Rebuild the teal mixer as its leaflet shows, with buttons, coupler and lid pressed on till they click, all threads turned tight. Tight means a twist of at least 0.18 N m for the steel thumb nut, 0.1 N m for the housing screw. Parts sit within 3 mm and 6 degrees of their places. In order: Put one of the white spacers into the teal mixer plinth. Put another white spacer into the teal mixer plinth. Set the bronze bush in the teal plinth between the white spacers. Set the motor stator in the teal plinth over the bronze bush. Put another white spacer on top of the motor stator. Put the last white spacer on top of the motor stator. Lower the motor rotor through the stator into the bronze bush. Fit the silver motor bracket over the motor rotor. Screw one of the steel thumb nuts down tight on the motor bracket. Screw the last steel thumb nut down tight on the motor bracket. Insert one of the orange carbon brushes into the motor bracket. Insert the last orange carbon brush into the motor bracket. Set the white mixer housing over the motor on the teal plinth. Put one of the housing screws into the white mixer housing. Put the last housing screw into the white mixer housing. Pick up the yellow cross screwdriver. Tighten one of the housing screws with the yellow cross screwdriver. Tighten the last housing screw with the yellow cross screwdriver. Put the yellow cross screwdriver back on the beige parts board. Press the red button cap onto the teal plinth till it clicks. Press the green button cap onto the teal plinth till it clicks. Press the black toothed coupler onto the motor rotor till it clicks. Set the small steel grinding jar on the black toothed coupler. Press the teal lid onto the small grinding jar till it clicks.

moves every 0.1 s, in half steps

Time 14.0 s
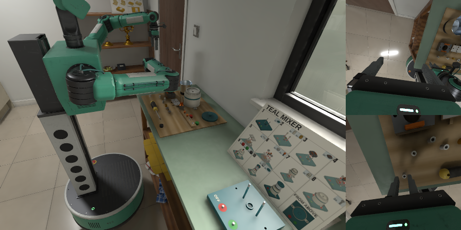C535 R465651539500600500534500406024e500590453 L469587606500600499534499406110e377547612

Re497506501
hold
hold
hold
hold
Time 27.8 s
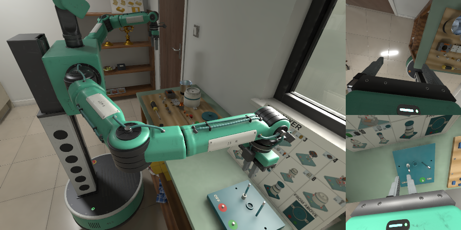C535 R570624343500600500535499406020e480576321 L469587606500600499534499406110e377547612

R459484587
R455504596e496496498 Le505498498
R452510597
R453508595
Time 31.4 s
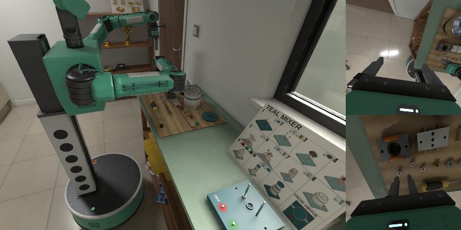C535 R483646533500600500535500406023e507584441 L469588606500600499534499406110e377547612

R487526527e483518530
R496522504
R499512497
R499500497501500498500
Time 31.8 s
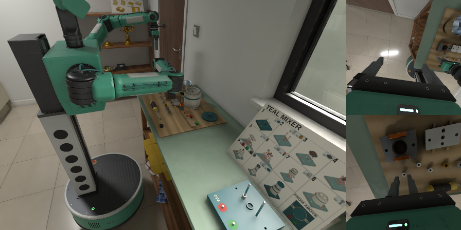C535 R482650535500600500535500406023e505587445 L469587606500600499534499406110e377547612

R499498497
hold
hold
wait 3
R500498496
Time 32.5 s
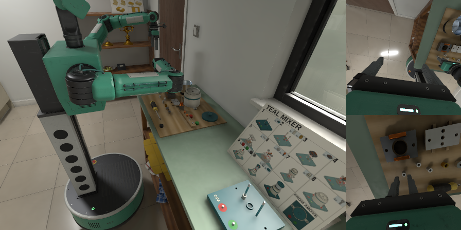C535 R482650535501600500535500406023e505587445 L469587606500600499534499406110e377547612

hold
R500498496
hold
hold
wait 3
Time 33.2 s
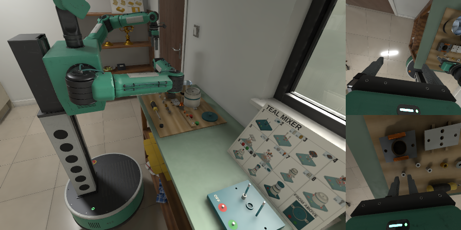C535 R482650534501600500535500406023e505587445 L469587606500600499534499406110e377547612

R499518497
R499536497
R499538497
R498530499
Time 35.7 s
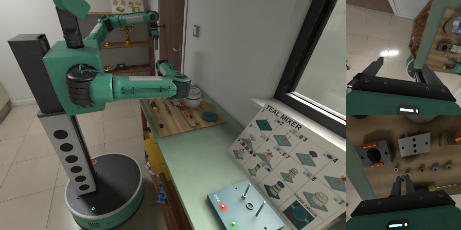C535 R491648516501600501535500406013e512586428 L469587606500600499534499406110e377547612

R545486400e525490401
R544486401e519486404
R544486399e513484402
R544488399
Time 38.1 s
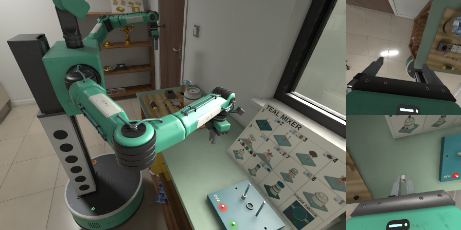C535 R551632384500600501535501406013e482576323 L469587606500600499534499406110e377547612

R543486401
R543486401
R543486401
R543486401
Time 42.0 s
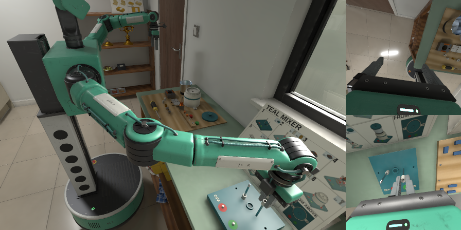C535 R580636320500600500535500406013e487578327 L469587606500600499534499406110e377547612

R497506501
R497502501
hold
hold
R497514501
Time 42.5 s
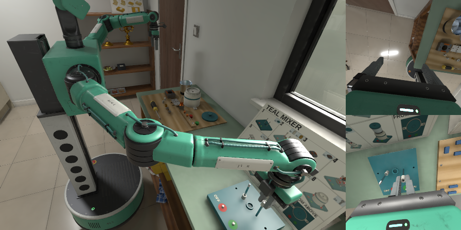C535 R580637320500600500535500406013e487578327 L469587606500600499534499406110e377547612

R497532501
R497542501
R498544499
R498544499
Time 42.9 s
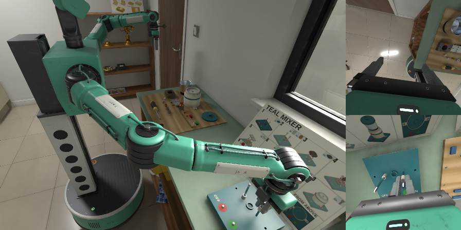C535 R580646320500600500535500406013e487581328 L469587606500600499534499406110e377547612

R497540501
R497532501
R497522501
R497510501
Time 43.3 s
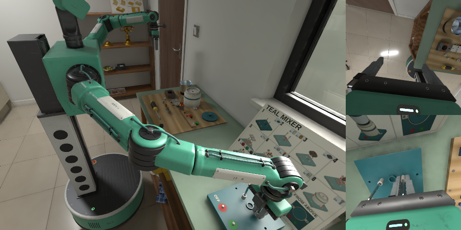C535 R580654320500600500535500406013e488584329 L469587606500600499534499406110e377547612

hold
hold
R498498499500500500510
R498498499500500500507
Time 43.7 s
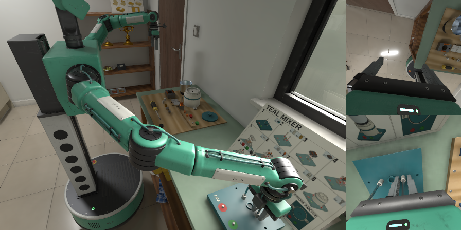C535 R580654320500600500535500406023e488584329 L469587606500600499534499406110e377547612

R497498501
hold
R497484501
R497464501e500482500
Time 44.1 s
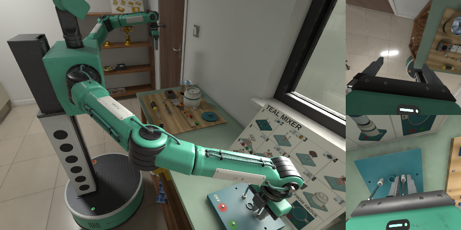C535 R580652320500600500535500406020e488584329 L469587606500600499534499406110e377547612

R497440501
R497420501
R496410503
R495408506
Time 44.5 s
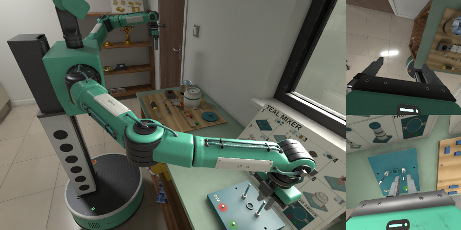C535 R580635320500600500535500406020e487578327 L469587606500600499534499406110e377547612

R486420524500496500500
R474436552500492500500
R463462575500490500500
R455490591500488500500e475494479
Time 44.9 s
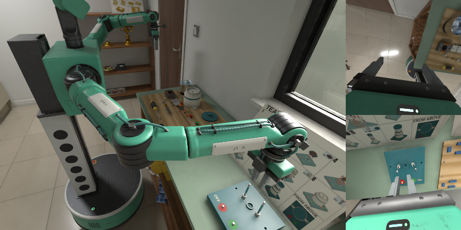C535 R574624333500600499541499409020e482575323 L469587606500600499534499406110e377547612

R453506599500488500500
R452512601502488501500
R452514601502488501500
R453512599502488501500
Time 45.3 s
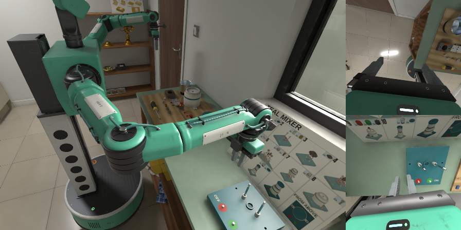C535 R564626355501600499549499413020e478575319 L469587606500600499534499406110e377547612

R452514601502488501500
R452514601502488501500
R452512601502488501503e516496512 Le503498499
R452512601502488501500
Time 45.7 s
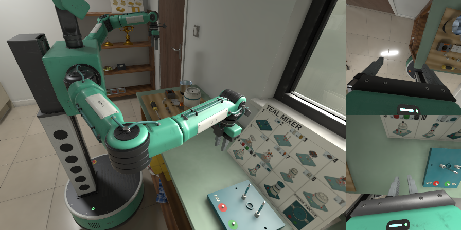C535 R553629377501600500557500418023e479576320 L469587606500600499534499406110e377547612

R453512599500488500500
R453514599499488502500
R453512599501486503500
R453512599502486501500e538502532
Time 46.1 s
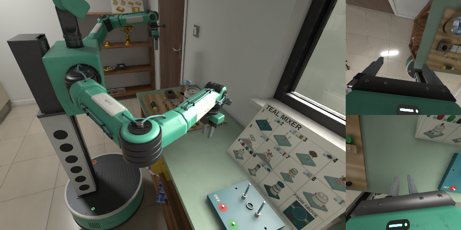C535 R543632399500600499565500424023e485576325 L469587606500600499534499406110e377547612

R451512599500488500500e541500538
R451510599500488500500e545502545
R453512599502488501500e546502552
R454512598502488501500
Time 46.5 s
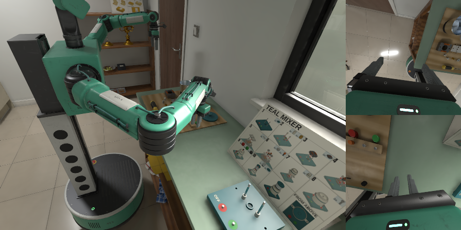C535 R533635421500600500572500430023e494577335 L469587606500600499534499406110e377547612

R454512598500488500500
R451512599500488500500
R451510599503488499500e545506576
R451510599503488499500e542502577
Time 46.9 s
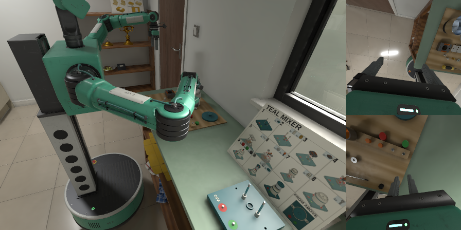C535 R523638443500600500578500437023e504578350 L469587606500600499534499406110e376547612

R454510598500488500500e542506590
R454512598500488500500e538510590
R454512598502488501503e532512597
R452512597502488501500e528510601
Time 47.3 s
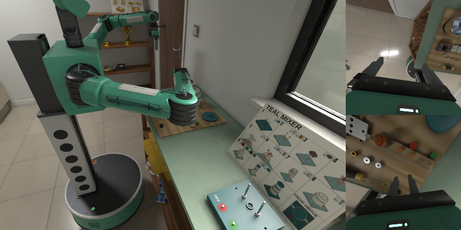C535 R513641465500600500583500445026e513579370 L469588606500600499534499406110e376546612

R450512596500488500500
R452510597501488498500
R452510597503488499500
R452512597502488501500
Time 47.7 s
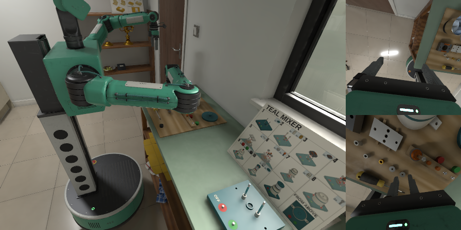C535 R503644487500600500588500453026e517582393 L469587606500600499534499406110e377547612

R455512591502488501500e498508604
R458516584502488501500
R470522561500492500500
R484530528501496498500
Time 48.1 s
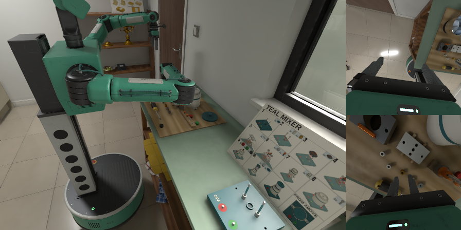C535 R495649504500600499591500459026e516585413 L469588607500600499534499406110e376547612

R496524504
hold
R499500497
hold
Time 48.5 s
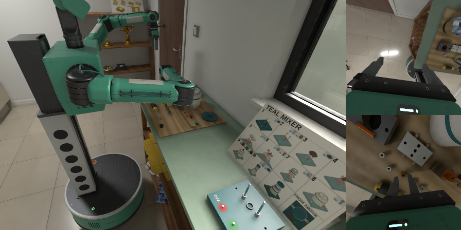C535 R495651504501600500591500459026e515587414 L469587606500600499534499406110e377547612

hold
hold
hold
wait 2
R501500494
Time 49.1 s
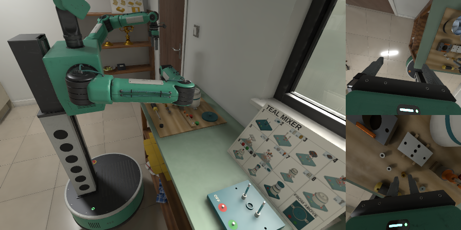C535 R495651504501600500591500459026e515587414 L469587606500600499534499406110e376547612

hold
hold
hold
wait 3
R497514496499500502500
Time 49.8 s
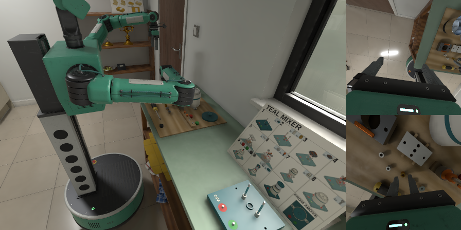C535 R495652504500600500591500459026e515587413 L469587606500600499534499406110e376547612

R496528498
R496532498
R496526498
R499514497
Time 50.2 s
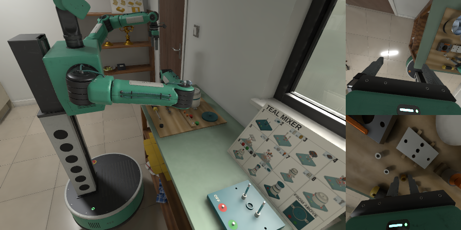C535 R495658504500600500591500459026e515591414 L469587606500600499534499406110e376547612

hold
R499498497
R499498497500500500486
hold
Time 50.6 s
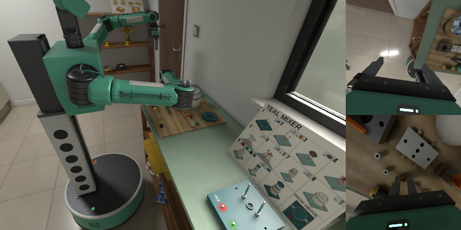C535 R495658504500600499591500459015e515591414 L469587606500600499534499406110e376547612

hold
hold
R498496499
R498480499500500500496
R499466497
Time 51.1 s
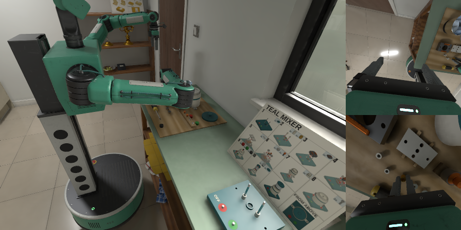C535 R495656504500600499591500459015e515590414 L469587606500600499534499406110e376547612

R499464497e503478499
R497470496e502482501
R497482496e501488503
Re500500500
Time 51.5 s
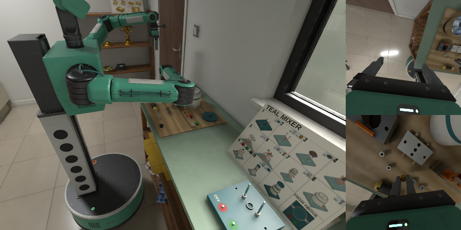C535 R495651504500600499591500459015e515586414 L469588606500600499534499406110e376547612

hold
hold
hold
R505480485
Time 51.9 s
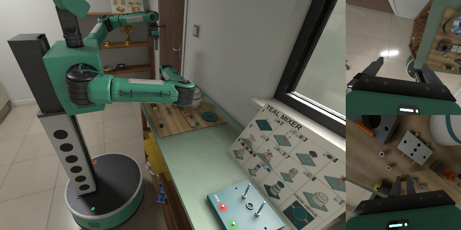C535 R495651503499600499591500459015e515587414 L469587606500600499534499406110e376547612

R514464467
R529468436502502501500
R540478410e507484405
R545482400500502500500e502480396
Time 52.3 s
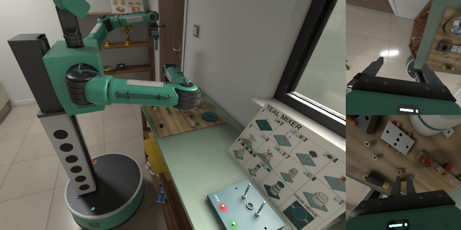C535 R502644488499600501591501458015e517583399 L469587606500600499534499406110e376547612

R545484400
R543484401
R544484401
R545484400500502500500
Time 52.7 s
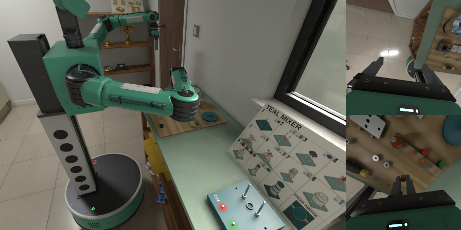C535 R512641467499600500591501458015e514580377 L469587606500600499534499406110e376547612

R546484398e473488406
R545484400498502499500e469486409
R545484400e466490416
R544484401500502500500e462490419
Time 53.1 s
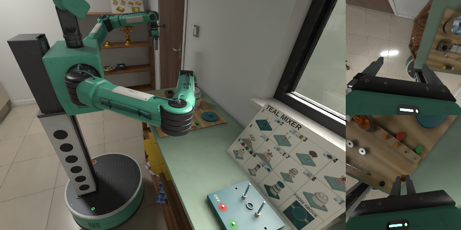C535 R522638445500600500590500457015e507578356 L469587606500600499534499406110e376547612

R544484401
R545484400
R545484400498502499500
R543484401
